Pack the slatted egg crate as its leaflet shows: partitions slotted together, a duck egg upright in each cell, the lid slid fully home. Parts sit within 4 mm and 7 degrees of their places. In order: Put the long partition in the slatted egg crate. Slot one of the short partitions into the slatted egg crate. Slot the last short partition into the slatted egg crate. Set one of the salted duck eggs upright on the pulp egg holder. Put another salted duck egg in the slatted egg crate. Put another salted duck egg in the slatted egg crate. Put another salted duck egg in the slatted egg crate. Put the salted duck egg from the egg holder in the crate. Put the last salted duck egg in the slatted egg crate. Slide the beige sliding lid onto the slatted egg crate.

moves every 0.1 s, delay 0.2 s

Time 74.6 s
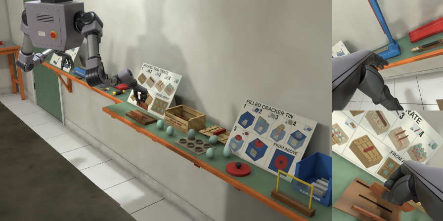C521 R463701828500600500584500554000t515540624i521553626m505554625r489540562l473538556e413635739 L314685970500600500454500411096t515512623i526395624m505394625r484394622l460398603e271654876

R556486489499532498500r500501497l500501498
R559494487499532498500
R557499484500530498500r500501498l500501498
R558500481499529498500
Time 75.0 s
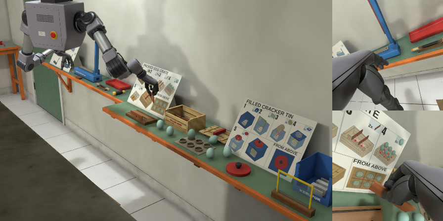C521 R483689824501600500599499514000t515540624i521553626m505554625r489540559l473538554e441623741 L314685970500600500454500411096t515512623i526395624m505394625r484394622l460398603e271654876

R557503478499527498500t503516493r500501499l500501498
R555506475499524498500
R552508471499520499500
R550509468500517499500
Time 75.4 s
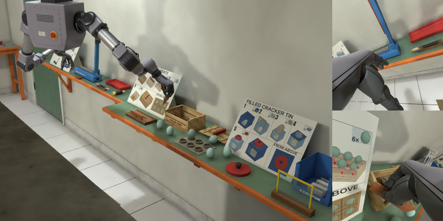C521 R508689816503600499596497471000t515540624i521553626m505554625r488541557l472539552e455617750 L314685970500600500454500411096t515512623i526395624m505394625r484394622l460398603e271654876

R546510466500515499500
R542511467500513499500
R532510474500509499500
R523507480499506499500
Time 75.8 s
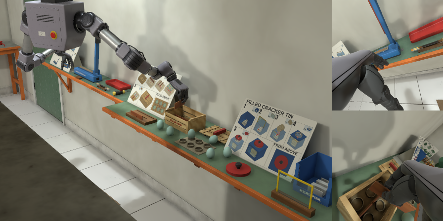C521 R530693803503600498585496447000t515539624i521553626m505553625r488542556l472540551e459617755 L314685970500600500454500411096t515512623i526395624m505394625r484394622l460398603e271654876

R512504489499503499500
hold
hold
hold
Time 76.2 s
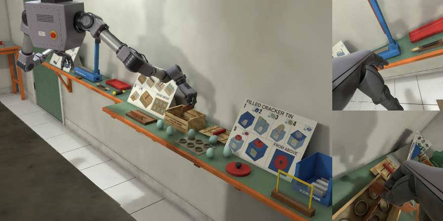C521 R540696794503600497579496439000t515539624i521553626m505553625r488542556l472540551e459621759 L314685970500600500454500411096t515512623i526395624m505394625r484394622l460398603e271654876

hold
R499504500500499496500
R498508501500498493500
R498514500500498495500
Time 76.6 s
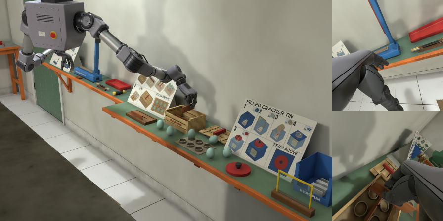C521 R540696794505600497579494439000t515539624i521553626m505553625r488542556l472540551e459621759 L314685970500600500454500411096t515512623i526395624m505394625r484394622l460398603e271654876

R500517500
R501516500500504499500
R502514499500508499500
R502512499500511500500
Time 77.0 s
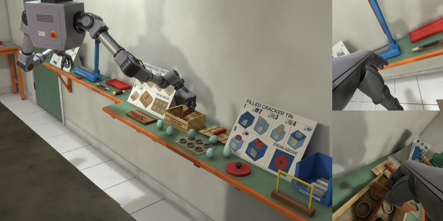C521 R540701794510599497580490440000t515539624i521553626m505553625r488542556l472540551e454628761 L314685970500600500454500411096t515512623i526395624m505394625r484394622l460398603e271654876

R502510499500512500500
R501509499500511499500
R500507499500509500500
R500504499500506500500
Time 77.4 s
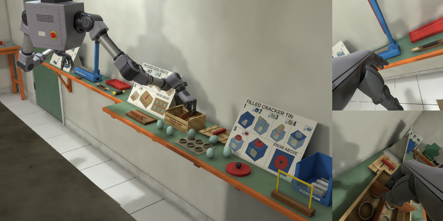C521 R541707794510599495568490428000t515539624i521553626m505553625r488542556l472540551e453636770 L314685970500600500454500411096t515512623i526395624m505394625r484394622l460398603e271654876

hold
Rt503516494i499488495m500494497r500501499l500501500
hold
hold
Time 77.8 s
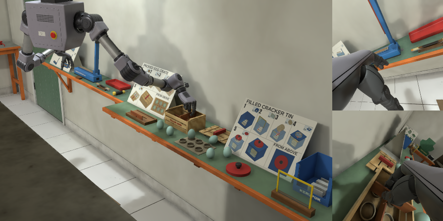C521 R541709793510599495563490423000t515539624i521553626m505553625r488542556l472540551e452638774 L314685970500600500454500411096t515512623i526395624m505394625r484394622l460398603e271654876

hold
hold
R500502500
R500505500
R500506500500500501500
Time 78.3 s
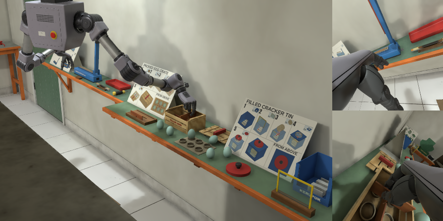C521 R541709793510599495563490423000t515539624i521553626m505554625r488543555l472541551e452638774 L314685970500600500454500411096t515512623i526395624m505394625r484394622l460398603e271654876

R500505500
R500505500
R500506500
R500506500
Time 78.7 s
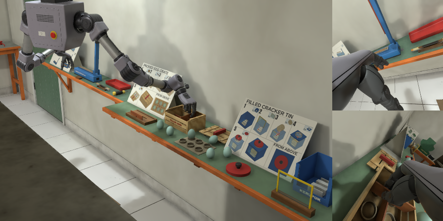C521 R541711793509599495563490423000t515539624i521553626m505554625r488543555l472541551e452639776 L314685970500600500454500411096t515512623i526395624m505394625r484394622l460398603e271654876

R500505500
R500505500
R500505500
R500505500
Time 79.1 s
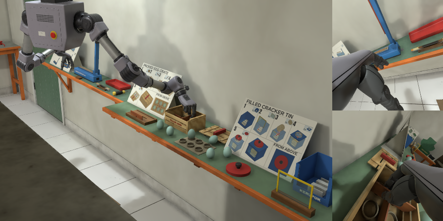C521 R541713793509599495563490423000t515539624i521553626m505553625r488543555l472541551e451640778 L314685970500600500454500411096t515512623i526395624m505394625r484394622l460398603e271654876

R500505500
R500505500
R500505500
R500505500
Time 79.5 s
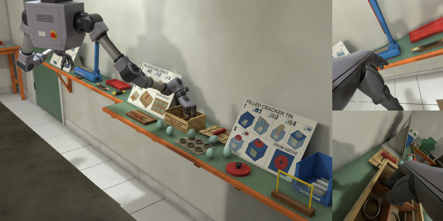C521 R541716793509599495563490423000t515539624i521553626m505554625r488543555l472541551e451641780 L314685970500600500454500411096t515512623i526395624m505394625r484394622l460398603e271654876

R500505500
R500506500
R500505500
R499505500
